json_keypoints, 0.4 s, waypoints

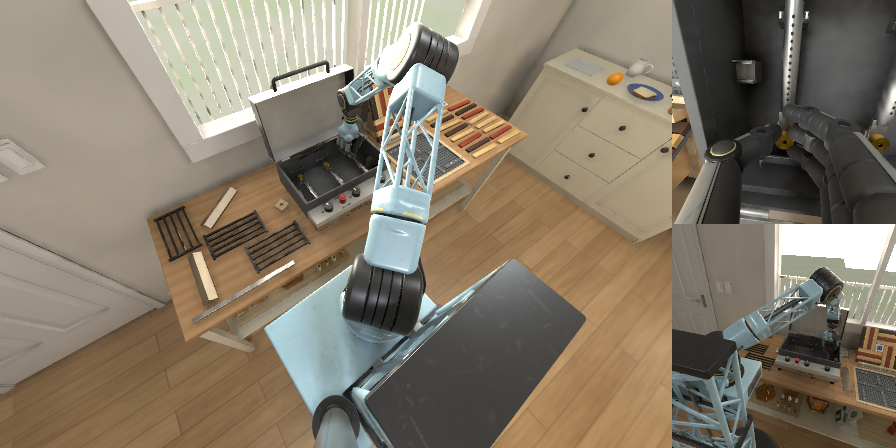R 704 -469 118, 0 -9 -100, 5 100 -9, 8, tips 0 -15 175, 30 6 176, 0 16 177, -30 16 177. Base. Camera -5 161 955, 42 -32 -85, -60 -80 0
{"arm": {"points": [703.9, -459.0, 237.5, 702.9, -483.3, 119.1, 704.2, -455.7, 116.7], "thumb": [0.0, -14.6, 175.3], "index": [30.3, 6.4, 176.4], "middle": [0.0, 16.4, 177.4], "ring": [-30.3, 15.8, 177.5]}, "base": [0.0, 0.0, 0.000]}

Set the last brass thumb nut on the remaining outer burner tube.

{"arm": {"points": [704.0, -458.2, 229.1, 703.1, -478.7, 110.4, 704.0, -458.8, 108.7], "thumb": [0.0, -10.6, 173.6], "index": [30.3, 6.6, 176.4], "middle": [0.0, 15.0, 177.1], "ring": [-30.3, 10.7, 175.9]}}
